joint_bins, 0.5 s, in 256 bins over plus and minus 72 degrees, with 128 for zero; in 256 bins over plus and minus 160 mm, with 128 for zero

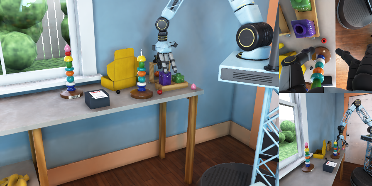R joints 28 31 25 123 -28 32 -118, 590 -76 180, -1 -3 -100, -72 69 -1, 67, tips 0 -46 176, 30 125 157, 0 44 178, -30 124 157. Torso joints 566. Camera -100 1554 666, 44 -83 -35, -89 -46 -1

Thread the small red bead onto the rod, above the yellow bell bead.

124 143 123 125 109 118 116 113 128 128 128 128 128 128 128 128 128 128 128 128 128
